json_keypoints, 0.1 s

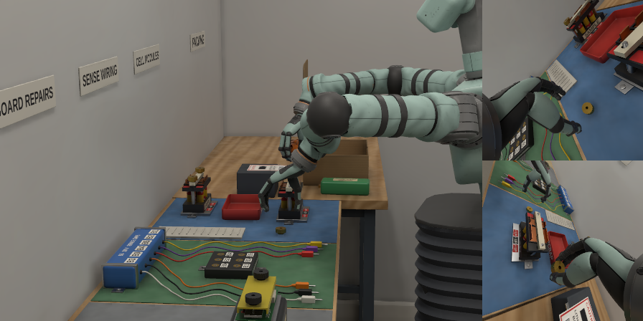R 562 -77 136, -1 0 -100, 50 87 0, 18, tips 13 24 105, 20 55 105, 6 54 105. L 491 213 73, 0 0 -100, -96 -26 0, 60, tips 13 -4 105, 20 -77 106, 5 -76 105. Base. Camera -158 1972 588, 39 -90 -21, -92 -39 -2
{"right": {"points": [563.2, -77.4, 255.9, 552.9, -94.0, 136.0, 571.9, -60.9, 135.8], "thumb": [12.8, 23.9, 104.7], "index": [20.0, 55.2, 105.2], "middle": [5.8, 54.2, 105.3]}, "left": {"points": [490.8, 213.1, 193.2, 452.5, 202.2, 73.2, 529.3, 223.3, 73.2], "thumb": [12.6, -4.3, 104.5], "index": [19.8, -77.3, 105.6], "middle": [5.3, -76.0, 105.0]}, "base": [0.0, 0.0, 0.000]}

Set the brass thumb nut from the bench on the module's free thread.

{"right": {"points": [563.3, -77.5, 256.1, 556.7, -87.6, 136.1, 568.2, -67.5, 136.0], "thumb": [13.8, 32.9, 102.7], "index": [19.1, 49.9, 104.0], "middle": [4.8, 50.2, 104.3]}, "left": {"points": [492.9, 209.1, 179.5, 462.7, 200.3, 59.4, 523.6, 217.0, 59.5], "thumb": [12.6, -10.3, 104.5], "index": [19.8, -66.3, 105.6], "middle": [5.3, -64.0, 105.0]}}
